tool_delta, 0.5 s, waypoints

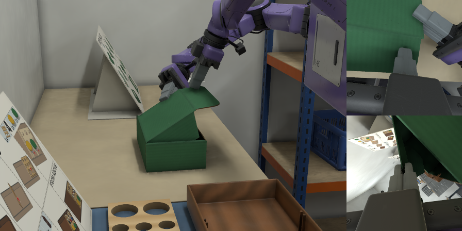R -20 359 1313, -26 32 -91, 55 83 13, 5. L 61 309 1295, -37 92 13, -16 -21 97, 0. Base. Camera 484, 0 30 96, 100 0 0

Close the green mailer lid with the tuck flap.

R501500499503500499495 L495483564500499500500 B500500500
